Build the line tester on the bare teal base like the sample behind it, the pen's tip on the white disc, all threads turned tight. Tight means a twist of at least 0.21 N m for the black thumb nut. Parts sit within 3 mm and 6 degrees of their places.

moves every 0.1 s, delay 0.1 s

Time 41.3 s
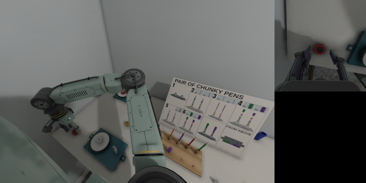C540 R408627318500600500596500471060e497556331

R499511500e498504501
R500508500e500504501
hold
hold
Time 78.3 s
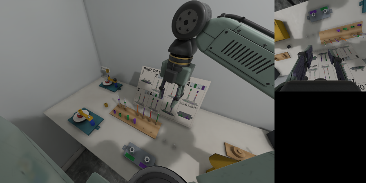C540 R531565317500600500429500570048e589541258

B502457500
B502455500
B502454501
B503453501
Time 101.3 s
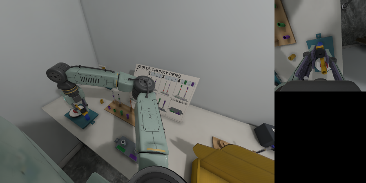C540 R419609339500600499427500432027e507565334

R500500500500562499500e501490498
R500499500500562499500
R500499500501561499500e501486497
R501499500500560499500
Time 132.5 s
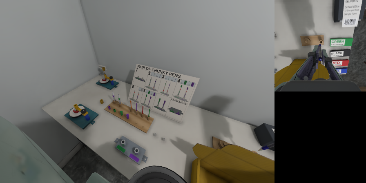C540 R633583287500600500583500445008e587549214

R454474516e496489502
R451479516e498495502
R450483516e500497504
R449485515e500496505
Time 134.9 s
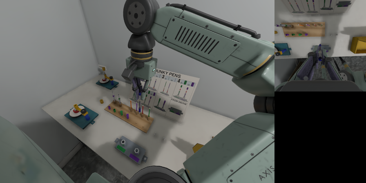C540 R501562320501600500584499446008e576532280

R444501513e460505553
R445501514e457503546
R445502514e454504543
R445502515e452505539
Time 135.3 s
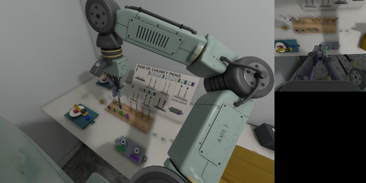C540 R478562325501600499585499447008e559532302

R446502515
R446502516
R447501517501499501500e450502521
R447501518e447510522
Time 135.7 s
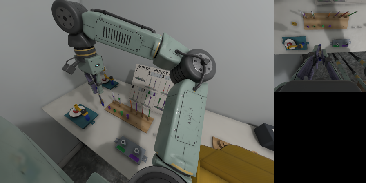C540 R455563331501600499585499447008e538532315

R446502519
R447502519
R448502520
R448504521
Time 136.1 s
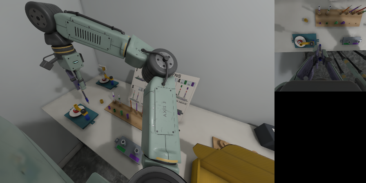C540 R433564339500600499585499448008e515535322

R449507522e446505498
R454511521e452506496
R461514518
R476515512
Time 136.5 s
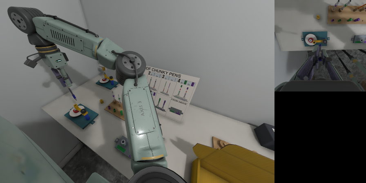C540 R411566347500600499585499448008e491537322

R489514508
R498510505
R500505503
R501502501
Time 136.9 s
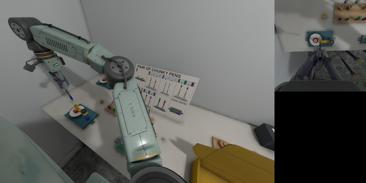C540 R404572350500600500585500448008e485541322

hold
hold
hold
hold
R499505499499500500500
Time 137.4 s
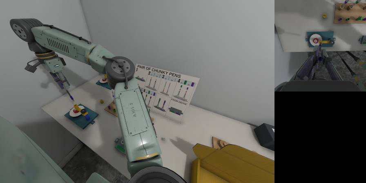C540 R405572350500600500585500448008e485541323

R499509499498500499500
R499511498
R500511497
R500510497
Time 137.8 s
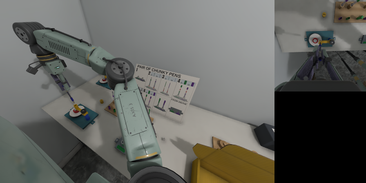C540 R404575350501600498585498448008e485542323

R500509499
R500510500
R500512500
R500518500e506505503
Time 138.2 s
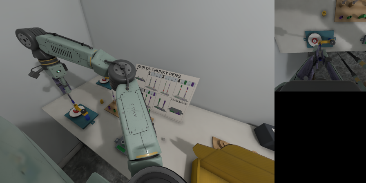C540 R404580349501600498585499448008e487544325

R500522501
R500525500
R500525500
R500523500
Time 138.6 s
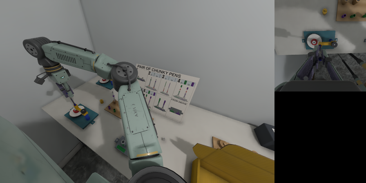C540 R404588349501600498585499448008e488548327

R500519500
R500514500
R500509500
R500505500
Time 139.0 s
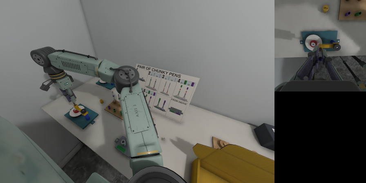C540 R404596349501600498585498448008e490552328

hold
hold
R500501500500500500518
hold
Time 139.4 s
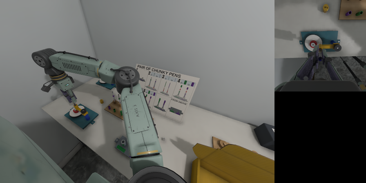C540 R404597349501600498585499448008e490552329

hold
hold
hold
hold
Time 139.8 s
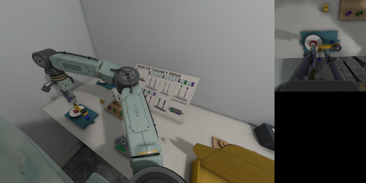C540 R404598349501600498585499448026e490553329

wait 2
R500493500501500501500e501493498
R500486501e501488496
R500477500e499487495
R502474502501500500503
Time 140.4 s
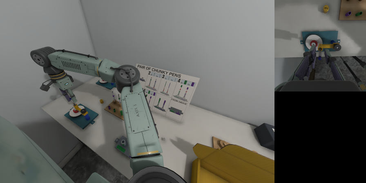C540 R404595349500600499585500448026e491550328

R508477510
R517486519500500500511
R524503527
R528519532500501500512
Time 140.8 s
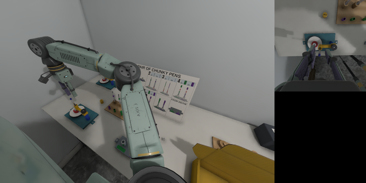C540 R408586353500600500585500448033e492547327

R527534532e522516509
R525542530e521518509
R523545528e519520508
R523544527
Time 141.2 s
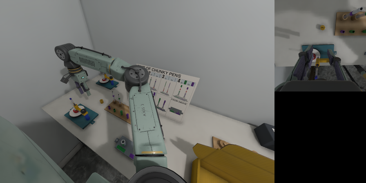C540 R419598366500600500585500447045e500553330

R522541525
R519537522
R512527515
R506518508
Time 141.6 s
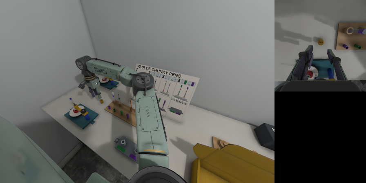C540 R428615376500600500585500447045e507562333

R503510503
hold
R500501500
Re499497500
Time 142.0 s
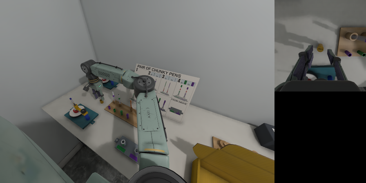C540 R430621379500600500585500447045e508565334

R500501500
hold
hold
R500505500
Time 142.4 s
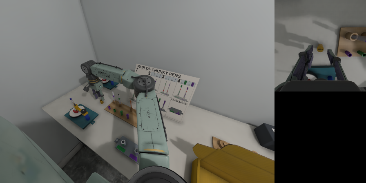C540 R430621379500600500585500447045e508565334

R500510500
R500517500
R500521500
R500519500
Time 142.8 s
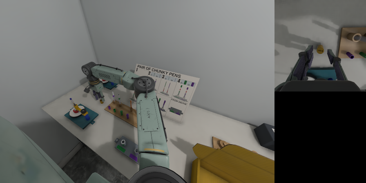C540 R430625379500600500585501447045e509567334

R500512500
R500506499
hold
R500500500
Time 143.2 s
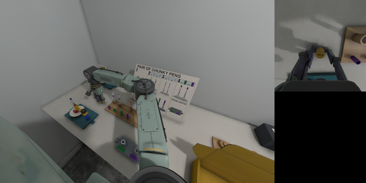C540 R430631379500600500585500447045e509570335

R500499501500500499470
hold
hold
hold
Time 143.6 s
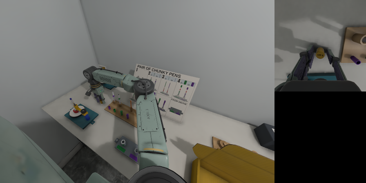C540 R430631379500600500585500447037e508570335

hold
hold
hold
hold
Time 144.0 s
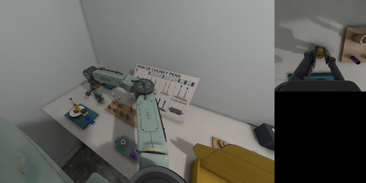C540 R430631379500600500585500447023e508570335

hold
hold
R500495499e501494499
R499487498500500501500e501490499
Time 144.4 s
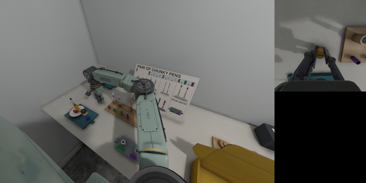C540 R430631379500600500585500447023e508570334

R495475494e499486498
R491465488e496483497
R486459481e492480496
R482456478e487478495
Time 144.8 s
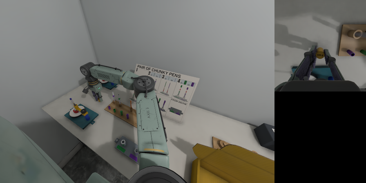C540 R428622376499600500585501447023e508565334

R479455475e484477494
R478457475e482478493
R478457474e481478492
R477457474e479479491
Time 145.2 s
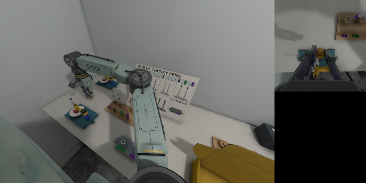C540 R419603366500600501585501447023e502555331

R477457474e478479490
R477458473e476481489
R479463475499501500500e478482488
R482469479
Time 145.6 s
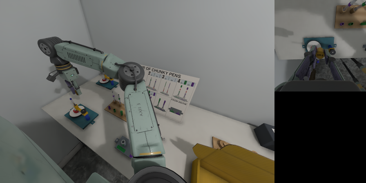C540 R410585355500600500585500447023e493547327

R487480485
R491490490
R496498496
hold
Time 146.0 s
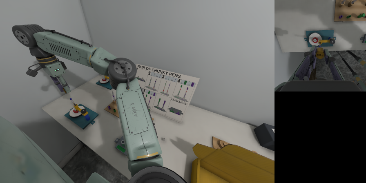C540 R404576348500600499584500446023e487542324

R500502500
hold
hold
hold
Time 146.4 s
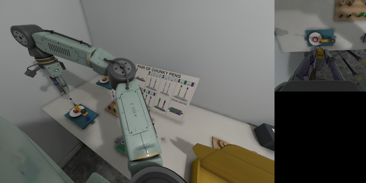C540 R403577348500600499584500446023e486543324

hold
R500504500501500500500
R500509500
R499516500
R499521499
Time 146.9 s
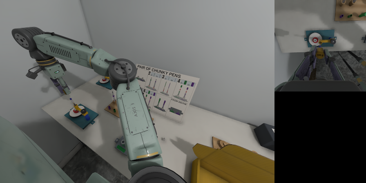C540 R403579348500600500584501446023e487543324

R499522499500500499500
R500518500e504505502
R500514500
R500510500
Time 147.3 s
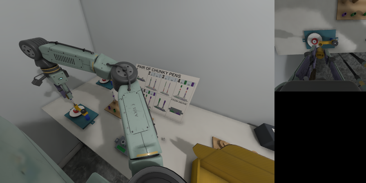C540 R403588348500600500584500446023e488547326

R501508501
R501507501
R501506501
R500505500
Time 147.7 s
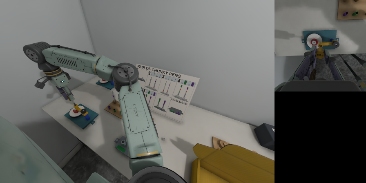C540 R403591348500600500584500446023e489548327

R499504500
R499504499
R499503499
hold
